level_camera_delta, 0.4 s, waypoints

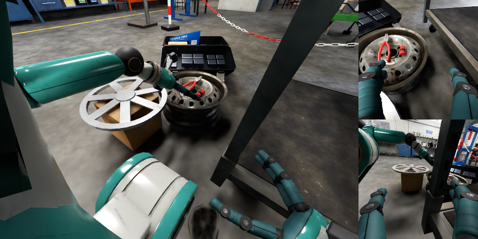R 132 283 98, -59 8 80, 79 -14 60, 126, tips 0 -75 146, 12 74 147, -12 74 147. L 22 285 445, 65 62 44, 56 0 -83, 126, tips 0 75 145, 12 -74 147, -12 -74 147. Head 37 46. Camera 593, 0 72 69, 100 0 0

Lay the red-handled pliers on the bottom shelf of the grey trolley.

R501524501501500500500 L500523501501500499500
